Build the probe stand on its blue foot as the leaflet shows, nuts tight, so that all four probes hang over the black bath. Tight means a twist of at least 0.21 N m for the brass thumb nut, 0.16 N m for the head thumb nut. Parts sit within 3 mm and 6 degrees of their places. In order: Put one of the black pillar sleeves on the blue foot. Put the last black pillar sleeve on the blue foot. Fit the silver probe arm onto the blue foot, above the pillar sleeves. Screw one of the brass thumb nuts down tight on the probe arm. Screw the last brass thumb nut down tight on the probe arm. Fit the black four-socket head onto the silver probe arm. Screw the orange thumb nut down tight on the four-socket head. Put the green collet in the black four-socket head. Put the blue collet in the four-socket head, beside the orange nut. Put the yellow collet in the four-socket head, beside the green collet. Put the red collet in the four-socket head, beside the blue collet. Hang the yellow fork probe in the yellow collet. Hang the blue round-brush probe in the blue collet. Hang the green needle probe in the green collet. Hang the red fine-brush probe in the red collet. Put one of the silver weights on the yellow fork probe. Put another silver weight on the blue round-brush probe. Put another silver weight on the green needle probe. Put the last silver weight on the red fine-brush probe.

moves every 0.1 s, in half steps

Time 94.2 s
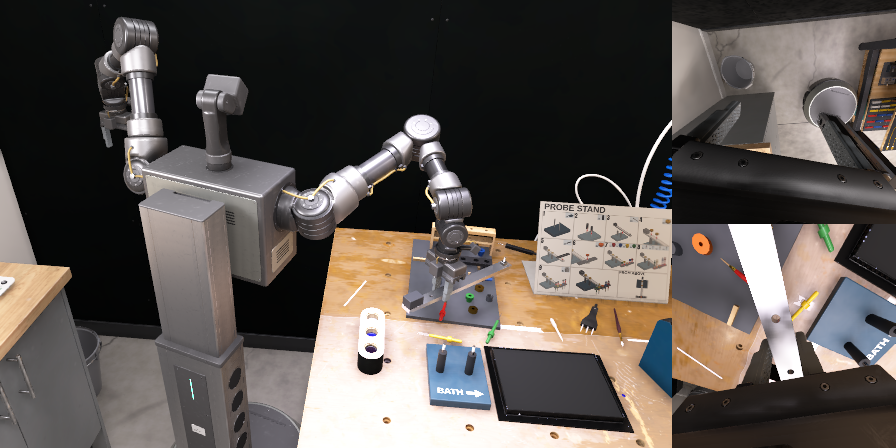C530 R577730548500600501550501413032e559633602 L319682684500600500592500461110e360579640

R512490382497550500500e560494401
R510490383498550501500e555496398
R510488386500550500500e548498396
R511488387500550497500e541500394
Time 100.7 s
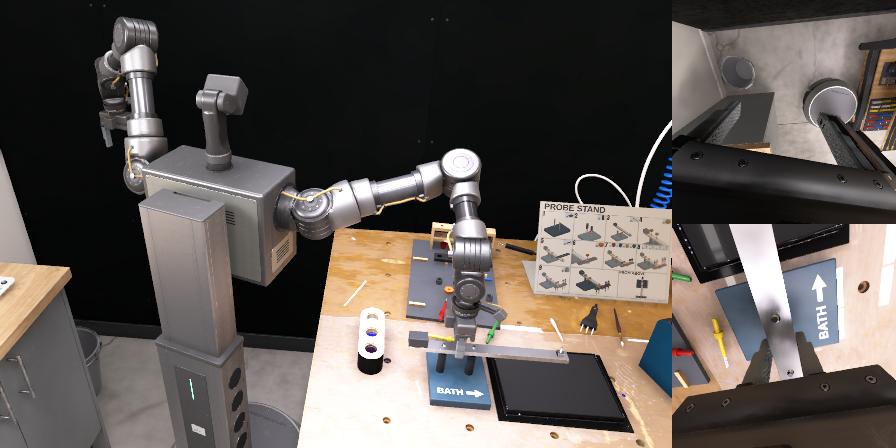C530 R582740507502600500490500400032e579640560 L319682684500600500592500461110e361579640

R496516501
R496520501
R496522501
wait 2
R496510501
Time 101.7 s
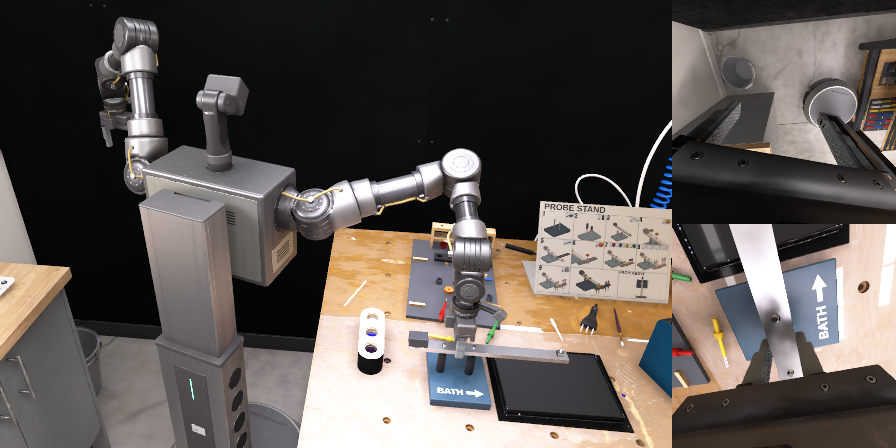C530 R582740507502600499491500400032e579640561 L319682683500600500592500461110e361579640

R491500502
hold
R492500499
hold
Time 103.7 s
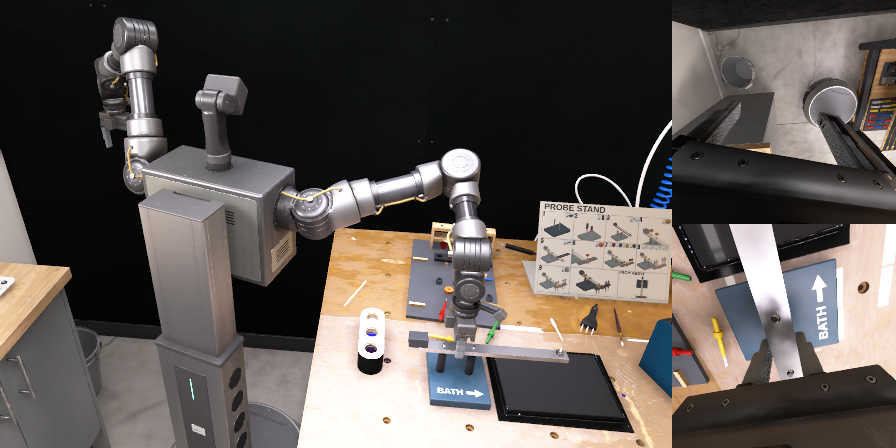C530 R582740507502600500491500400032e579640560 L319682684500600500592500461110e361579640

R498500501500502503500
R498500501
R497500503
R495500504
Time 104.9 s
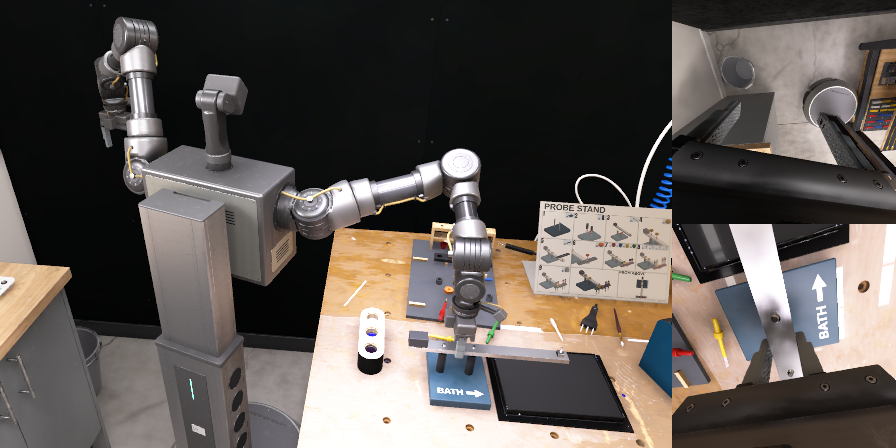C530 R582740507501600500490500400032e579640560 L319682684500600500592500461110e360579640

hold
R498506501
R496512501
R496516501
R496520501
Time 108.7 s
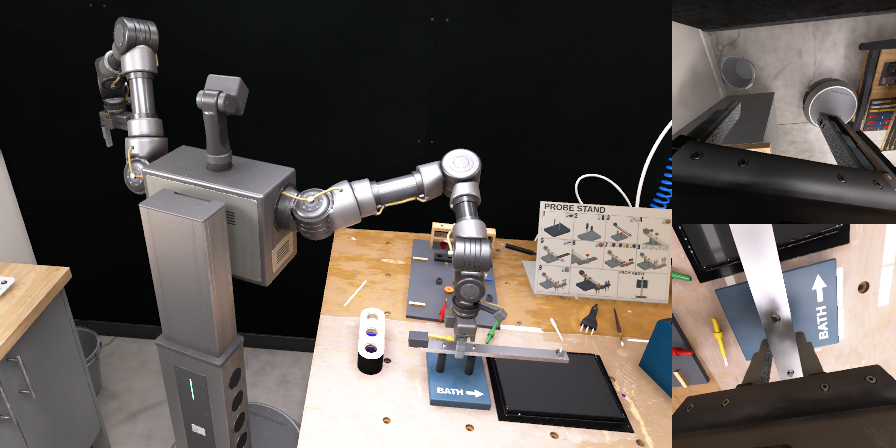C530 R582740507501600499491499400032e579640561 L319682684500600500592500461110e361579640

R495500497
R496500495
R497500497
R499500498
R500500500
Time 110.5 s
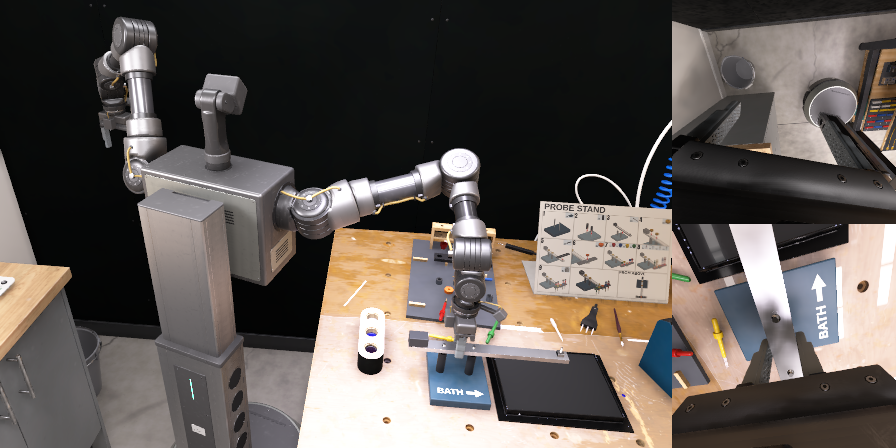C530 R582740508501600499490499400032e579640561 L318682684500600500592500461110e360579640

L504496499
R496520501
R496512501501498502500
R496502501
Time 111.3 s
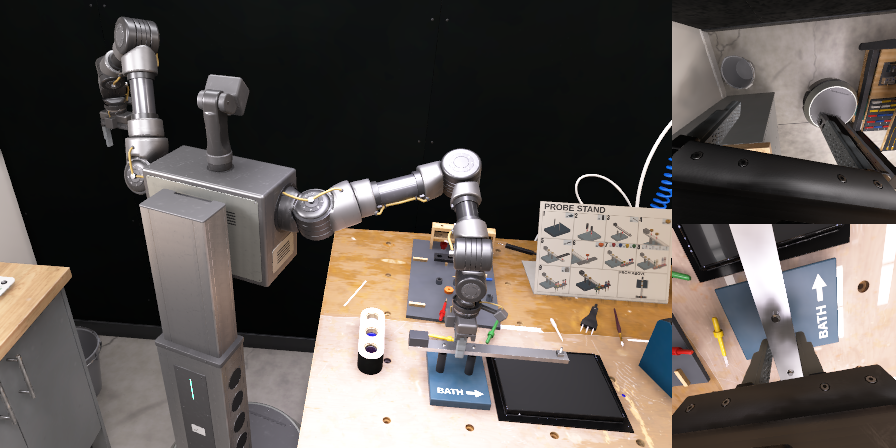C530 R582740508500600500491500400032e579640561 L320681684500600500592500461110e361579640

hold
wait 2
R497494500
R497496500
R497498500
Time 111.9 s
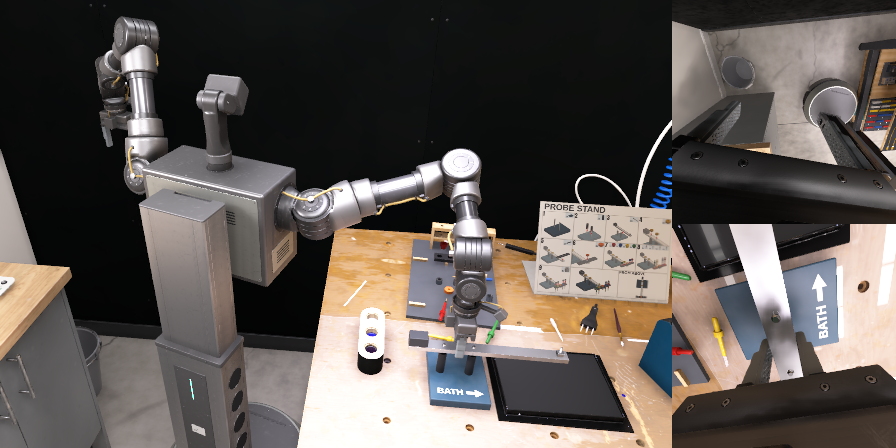C530 R582740508500600499491500400032e579640561 L319681684500600500592500461110e361579640

R496500501
L497502500
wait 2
R496496501
R497496503500498500500
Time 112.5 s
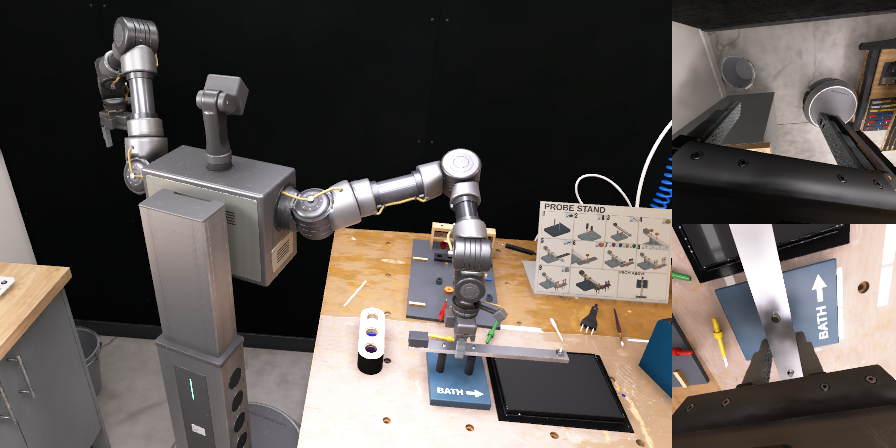C530 R582740508501600499491499400032e579640561 L319682683500600500592500461110e361579640

hold
R497494503500496500500
hold
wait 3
R496494501500502500500
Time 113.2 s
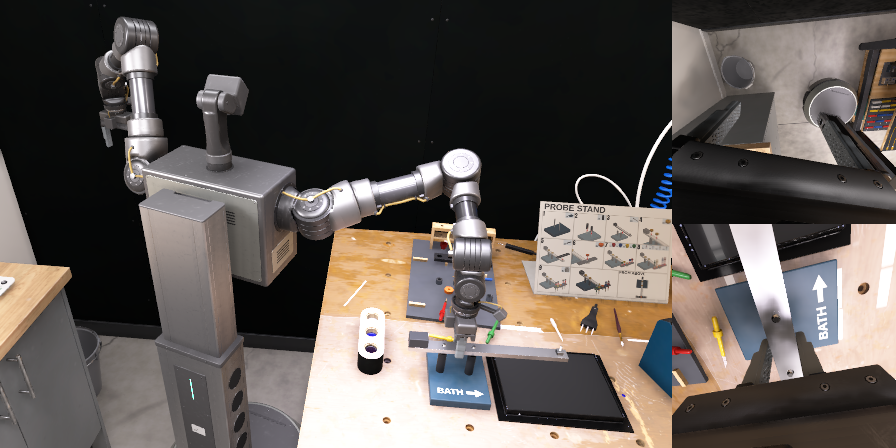C530 R582740508501600499492499400032e579640561 L319681683500600500592500461110e361579640

hold
R497494500500504500500
hold
R497494500500504500500
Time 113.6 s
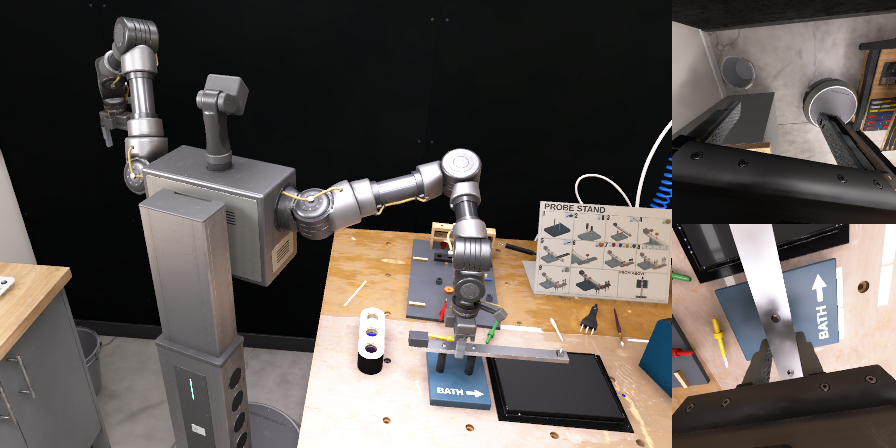C530 R582740508501600499490499400032e579640561 L319682684500600500592500461110e361579640

hold
hold
hold
R497494500500498500500
R497494500500496500500
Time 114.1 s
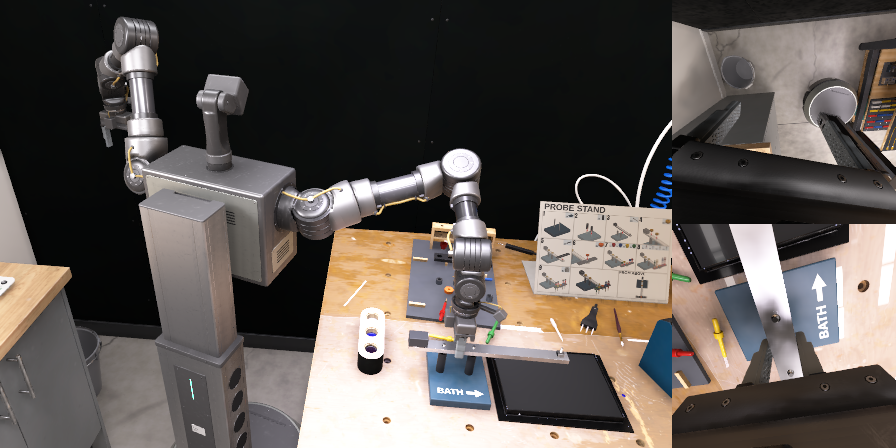C530 R582740508501600499490499400032e579640561 L319682684500600500592500461110e361579640

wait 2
R496494501
hold
R494494502501500502500
hold
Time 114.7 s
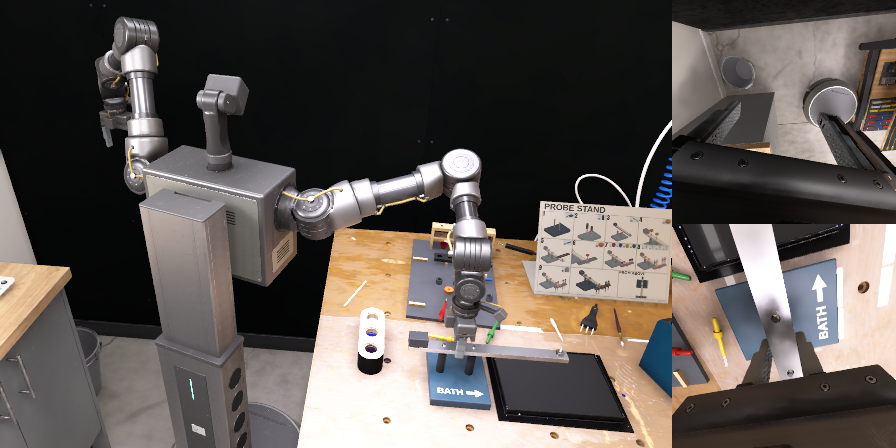C530 R582740507501600499491500400032e579640561 L319681683500600500592500461110e361579640

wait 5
R496494501
R497494503
hold
R498496501
hold
hold
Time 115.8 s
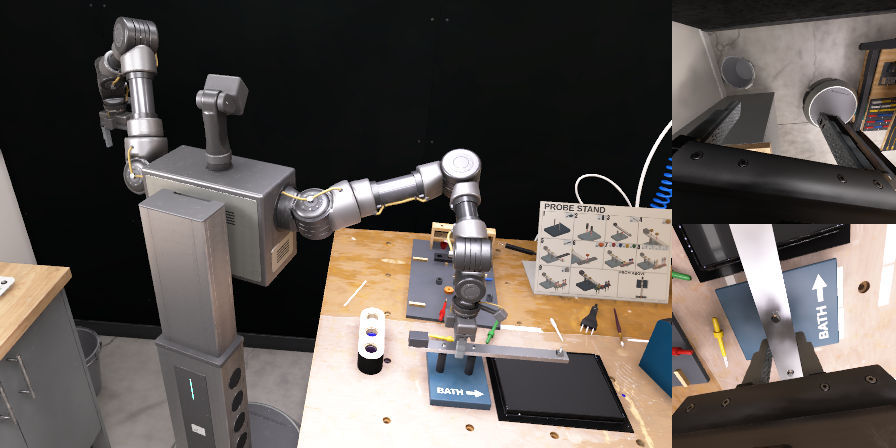C530 R582740508501600500491500400032e579640561 L319682684500600500592500461110e361579640

R501496502
hold
R498496501
hold
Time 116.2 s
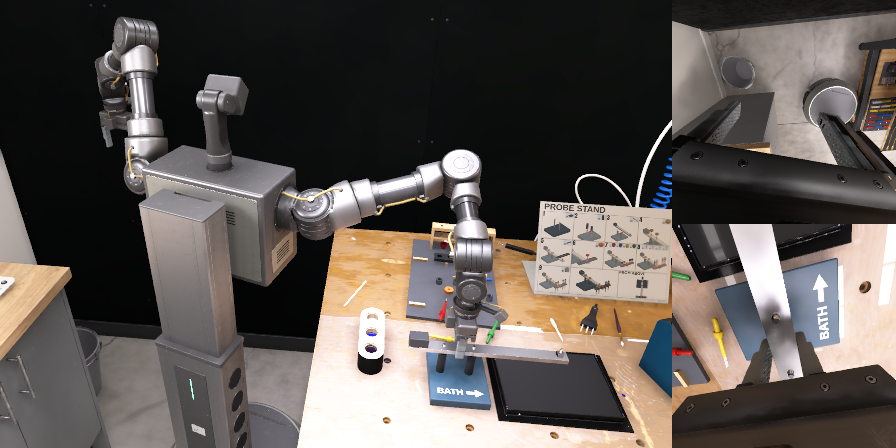C530 R582741508500600500491500400032e579640561 L319681683500600500592500461110e361579640

hold
hold
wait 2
R498492501
hold
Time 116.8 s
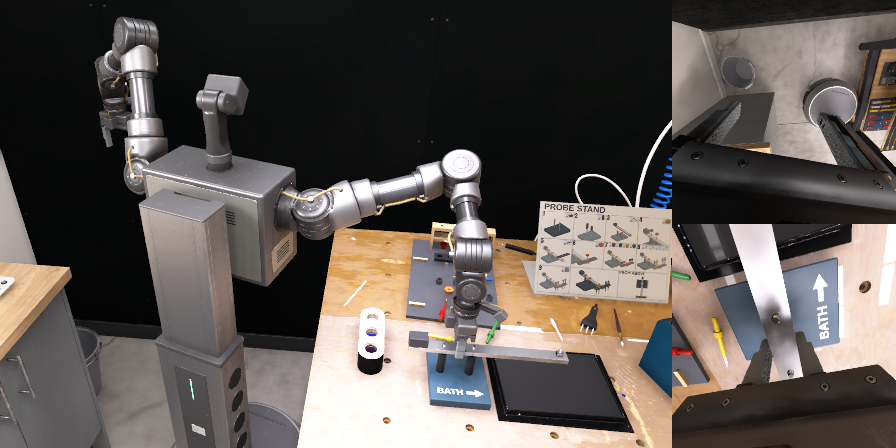C530 R582741508500600500491500400032e579640561 L319681683500600500592500461110e361579640

hold
R498498501
R498502501
R498506501
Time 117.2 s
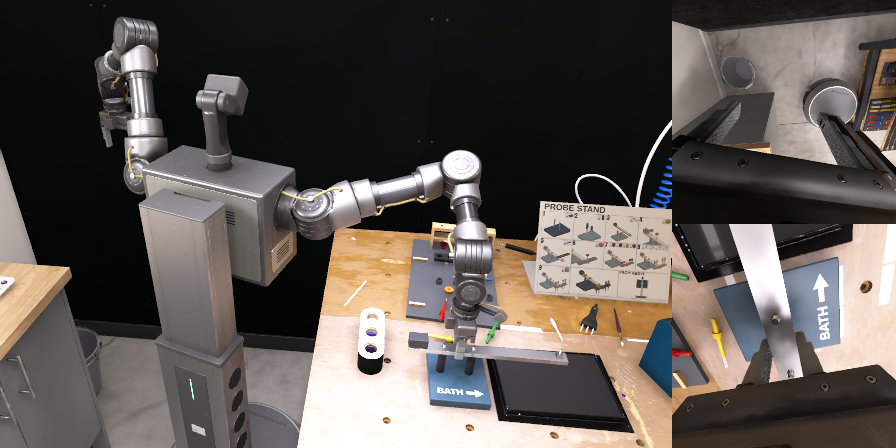C530 R582742508500600500491500400032e579641561 L319682683500600500592500461110e361579640

R498504501
R497500503
hold
hold
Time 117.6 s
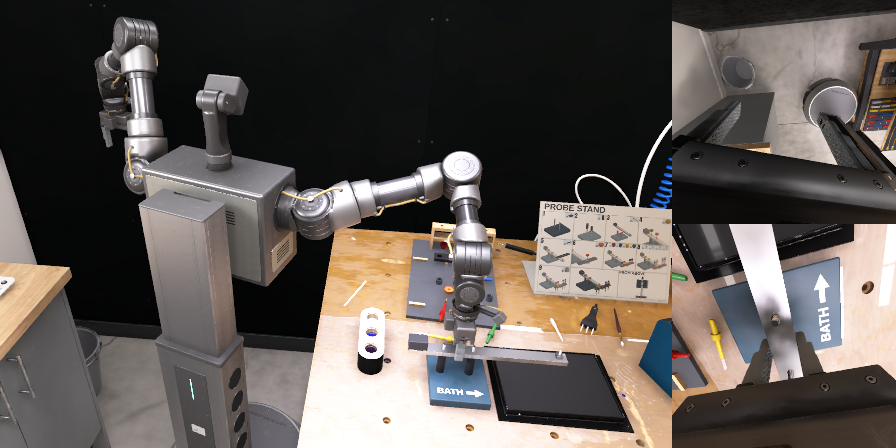C530 R582743508501600500491500400032e579641560 L319682683500600500592500461110e361579640

hold
R497502503498500501515
R497502503498500501511
hold
hold
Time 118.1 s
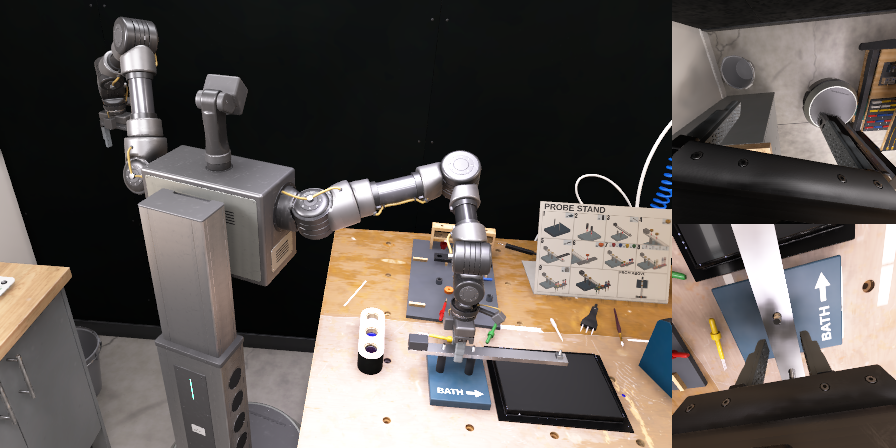C530 R581743508501600499491499400043e579642561 L319682684500600500592500461110e361579640

R502490499
R502472499
R506456516501496502500
R517450544500486500500
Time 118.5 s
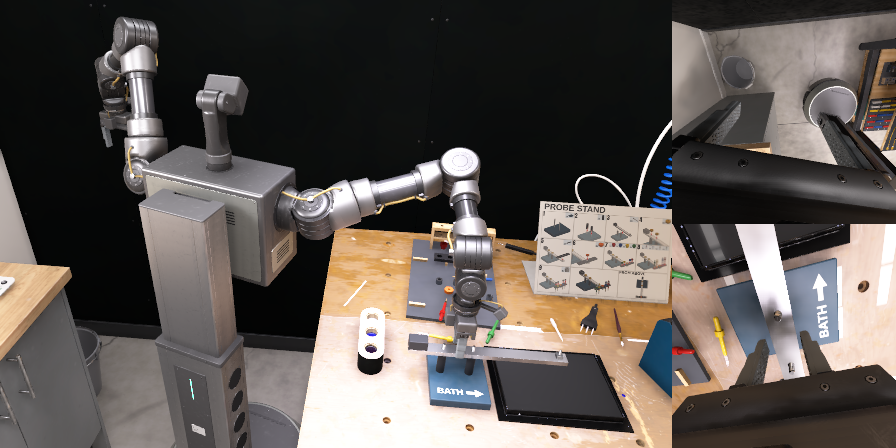C530 R582738509500600499492499400043e578639563 L319682683500600500592500461110e361579640

R530458575500478500504
R540472595500472500500
R545484604500468500500
R544494607501466502497
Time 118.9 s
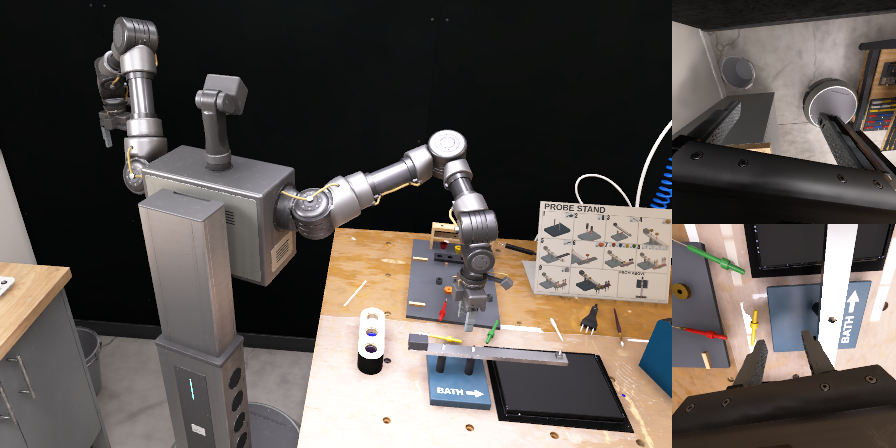C530 R590732527501600499511499401047e572634580 L319682684500600500592500461110e361579640

R544498607501468502500e466492568
R544498607500468500507e466494561
R546498608502468499500
R544500610502468499500
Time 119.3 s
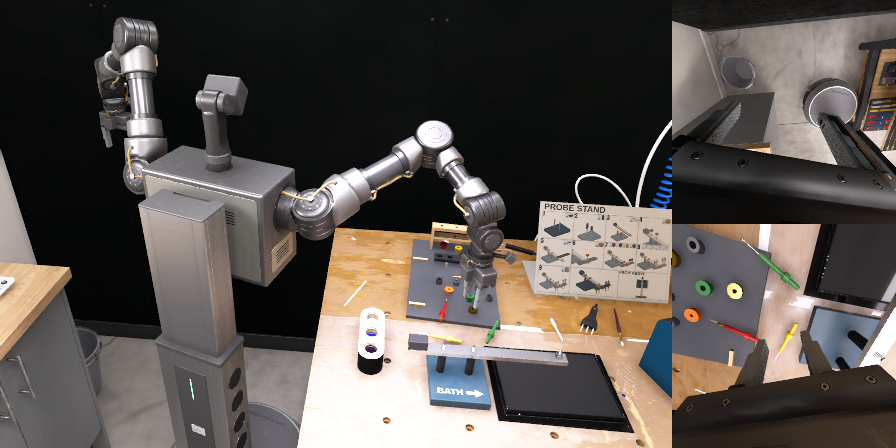C530 R599731550500600500534500406044e565633593 L319682683500600500592500461110e361579640

R544500610500468500500
R546500608500466500500
R544502607502466499500
R544504607503466500500
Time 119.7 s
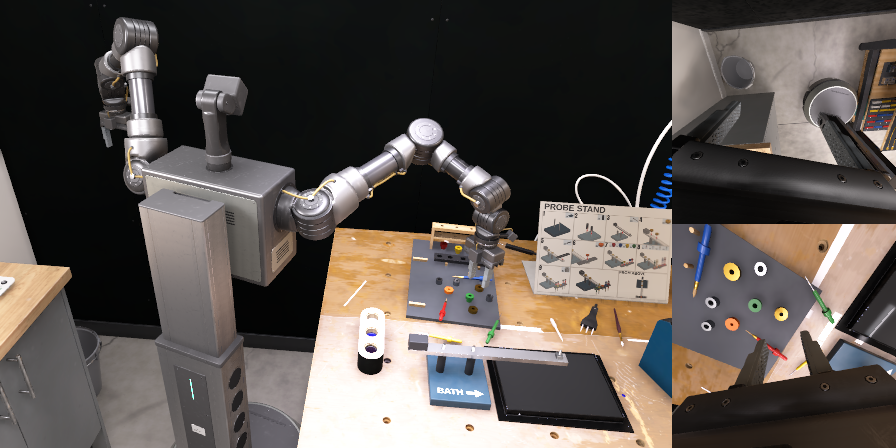C530 R609732573500600500556500417044e560635602 L319682684500600500592500461110e361579640

R543518603503470500500
R541542594502472499500
R535566581500476500500
R528578563500482500500
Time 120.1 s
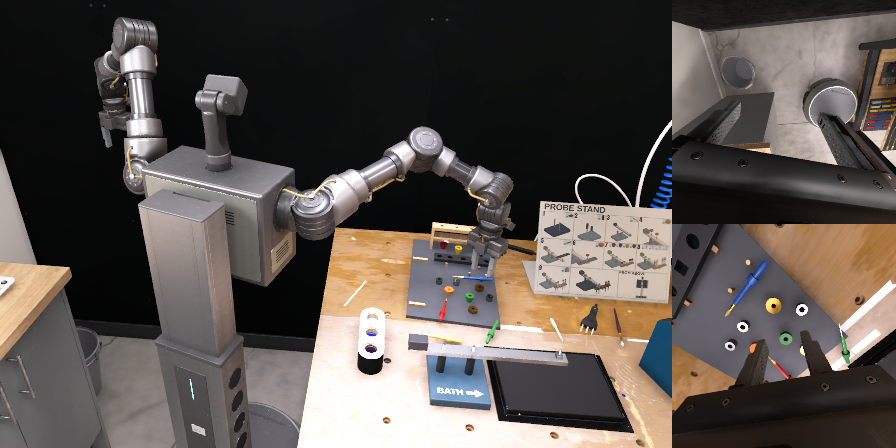C530 R616737591500600500571500429044e562644604 L319682684500600500592500461110e361579640

R520574541502488499500
R510558521
R502534506502498499500
R500514500
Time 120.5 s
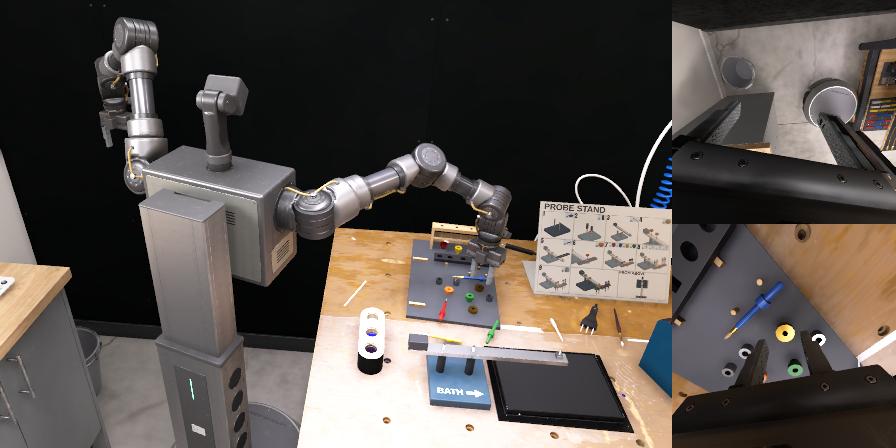C530 R620752599500600500576500435044e564654603 L319682684500600500592500461110e361579640

hold
hold
hold
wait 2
R500500497
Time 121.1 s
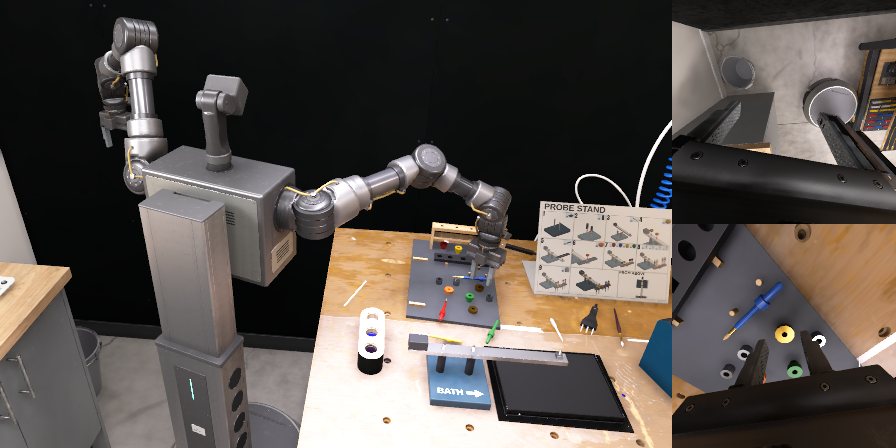C530 R620752599500600500576500435044e564655603 L319682684500600500592500461110e361579640

hold
hold
hold
R500518500
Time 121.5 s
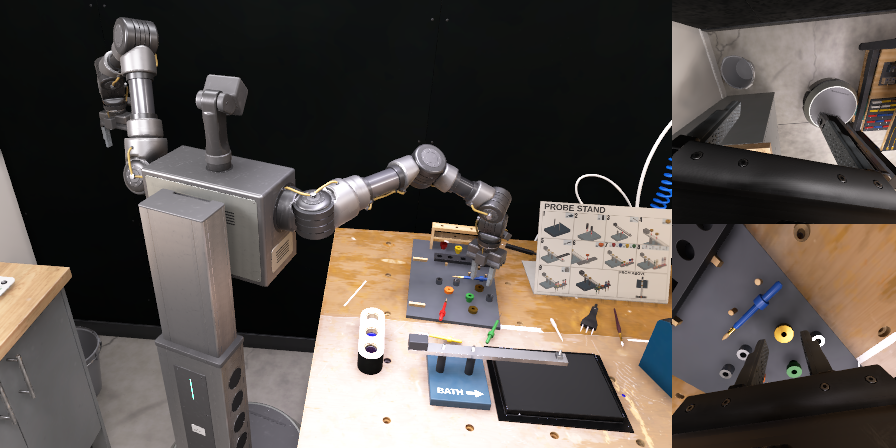C530 R620753599500600500576500435044e564655603 L319682684500600500592500461110e361579640

R500536500
R502542499499498498500
R502534499
R498520501
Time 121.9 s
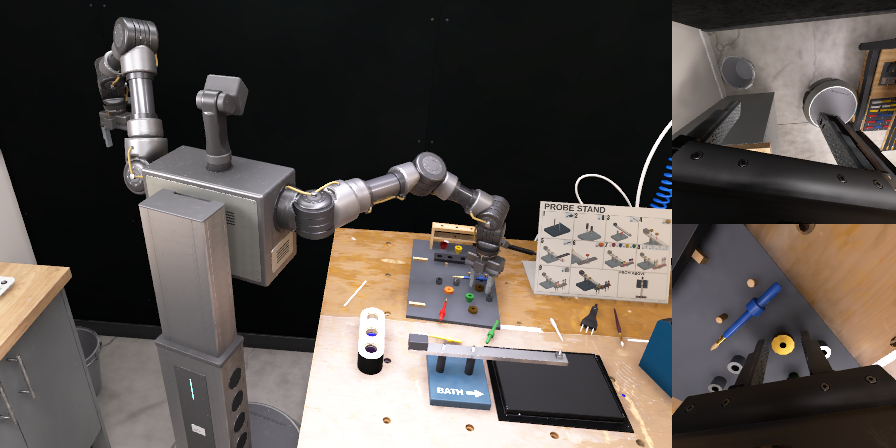C530 R620760599500600500577499436044e565661603 L319682684500600500592500461110e361579640

hold
hold
R500498500500500500480
hold
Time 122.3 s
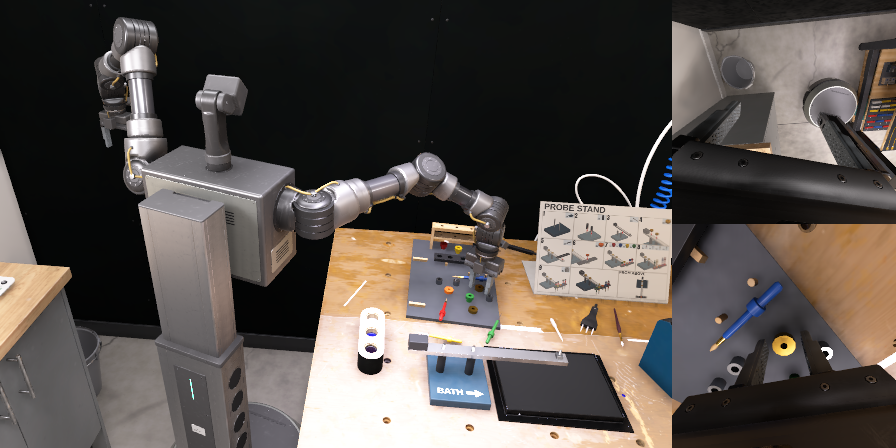C530 R620761599500600500577499436044e565661603 L319682684500600500592500461110e361579640

hold
hold
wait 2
R500496500500500500495
R500484500
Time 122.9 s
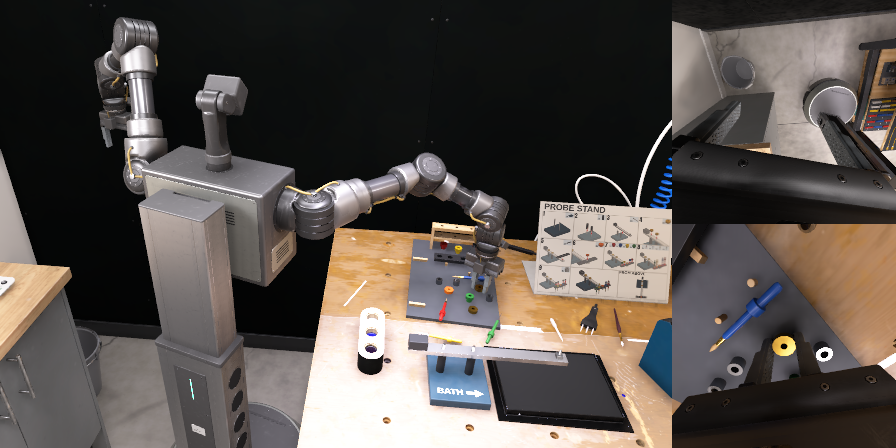C530 R620761599500600500577500436028e565661603 L319682684500600500592500461110e361579640

R500470500
R499464498
R499466498e499470498
R500478500
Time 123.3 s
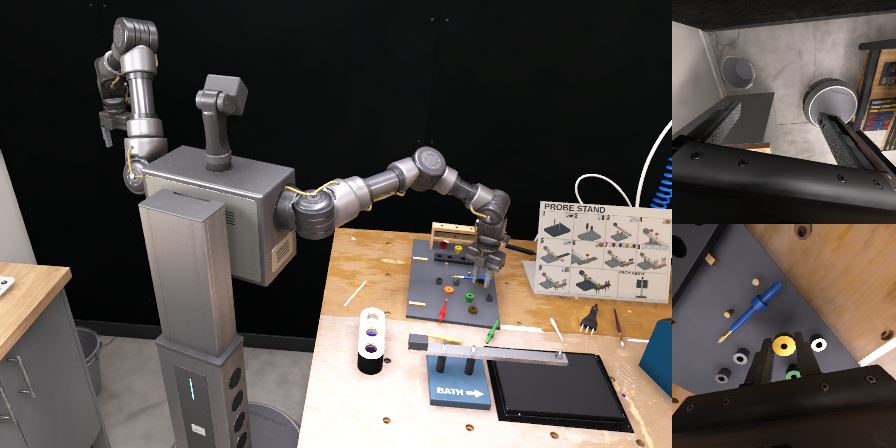C530 R620754599501600500577499436028e564656603 L319682684500600500592500461110e361579640

hold
hold
R500500500
R497498497
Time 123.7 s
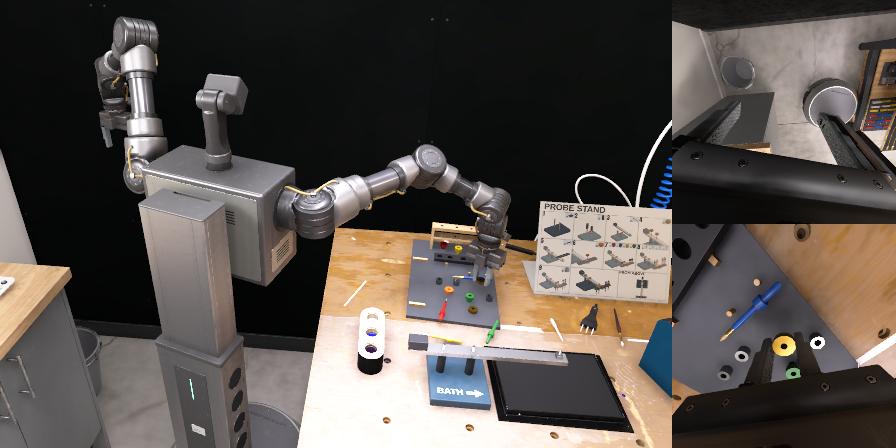C530 R620753599500600500577500436028e564655603 L319682684500600500592500461110e361579640

R493494485500494500500
R485490471500486500500
R474484448500478500500
R466478429500468500500
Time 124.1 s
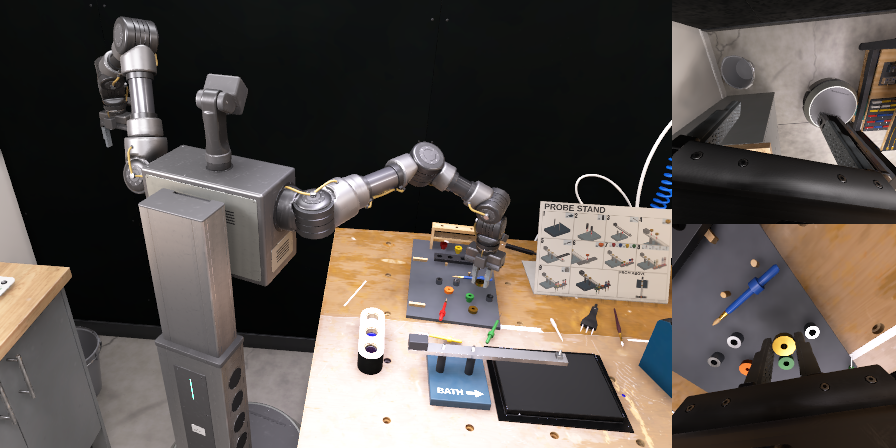C530 R617751593501600500582499443028e563653605 L319682684500600500592500461110e361578640

R458474417501462502500
R455472407501458502500
R453472403498456501500
R453472403498456501500e508478485
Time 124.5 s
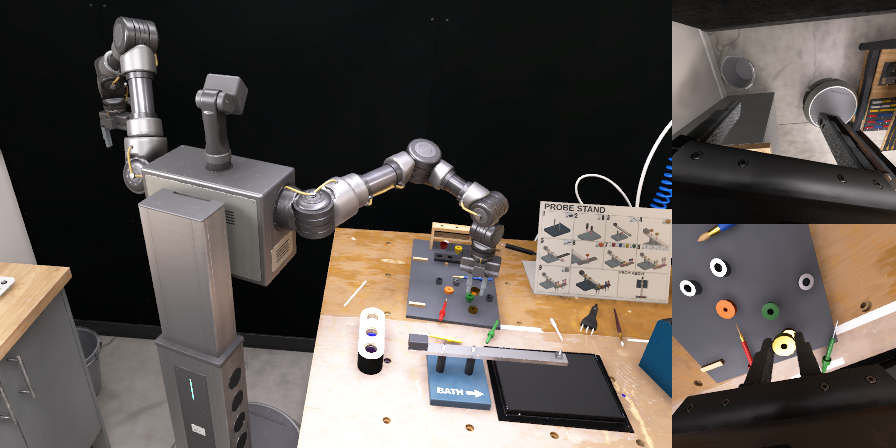C530 R608746574501600501595499470028e562652606 L319682684500600500592500461110e361578640

R452472401498456501500e516466470
R451470403498456501500e522460458
R449470401498454501500e522460455
R451472403500454503500
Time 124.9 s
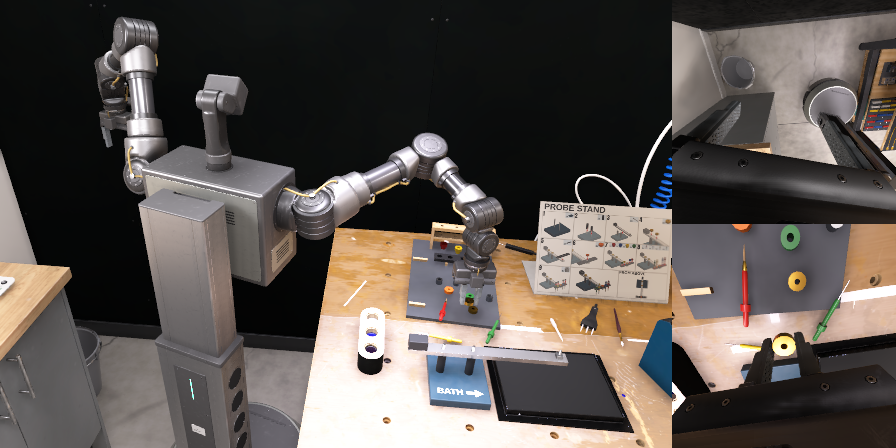C530 R598739554501600500600499502028e565644599 L319682684500600500592500461110e361579640

R453472403498456501500e527474442
R453472403500456500500e528466434
R452472401500456500500e528474431
R452472401498456501500e527482430
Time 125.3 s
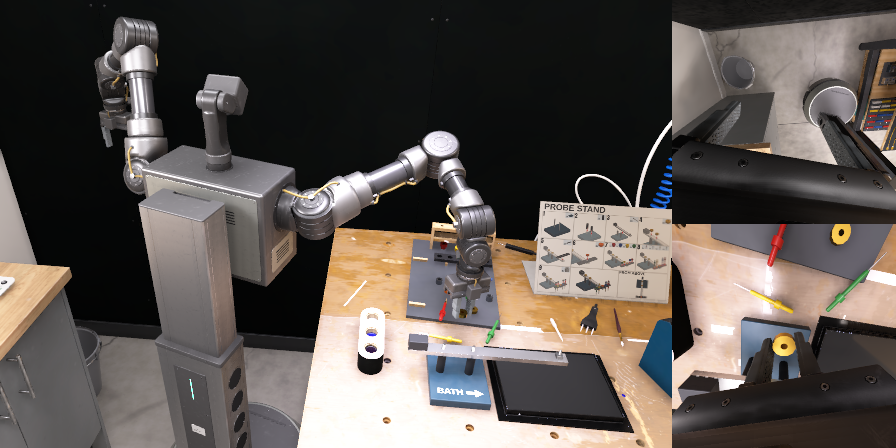C530 R588734533501600501594499533028e571639586 L319682684500600500592500461110e361579640

R453470403498454501500e522468418
R453472406500454503500e519468415
R456474412500458500500
R460480423500466500500
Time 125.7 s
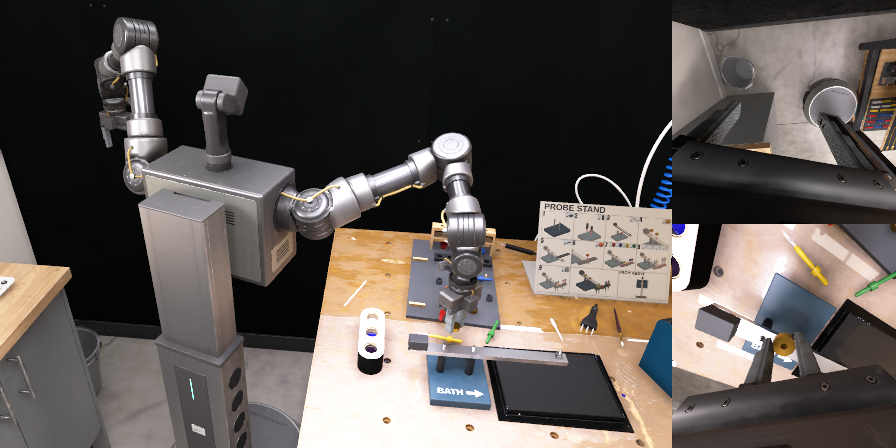C530 R578728513500600501579499561028e575633569 L319682683500600500592500461110e361579640

R475496450500476500500
R488512474498488501500
R498512491
hold
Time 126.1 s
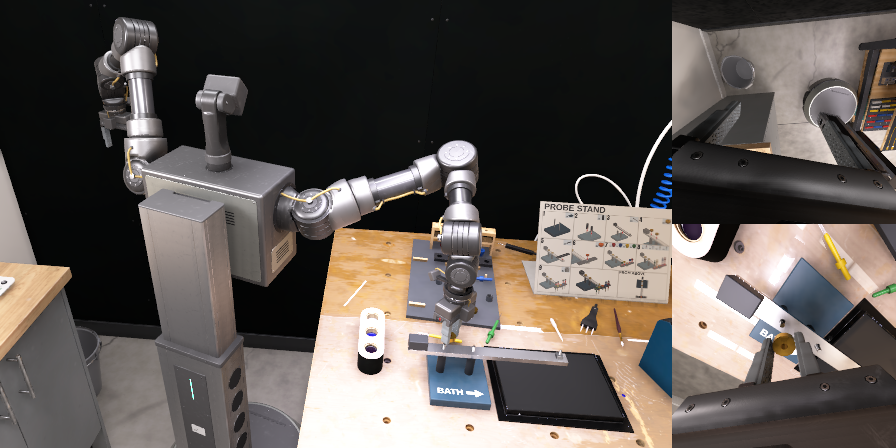C530 R575729506500600501572500570028e577635562 L319682683500600500592500461110e361579640

R500500500
hold
R497500500
R494504505500498500500
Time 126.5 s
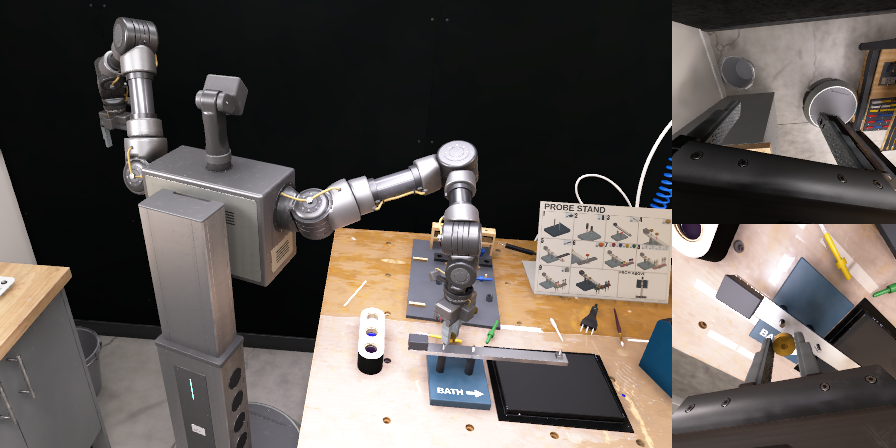C530 R574729506500600500572500570028e577635562 L319682684500600500592500461110e361579640

R491508511
R489508512
R489508512
R492512507
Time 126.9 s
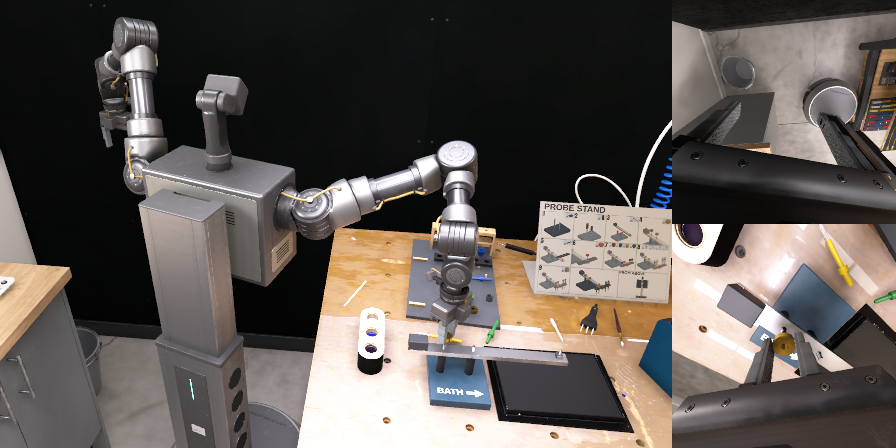C530 R573730508500600500571500570028e577636563 L319682684500600500592500461110e361579640

R497516503
R500520500
R502520499
R500520500
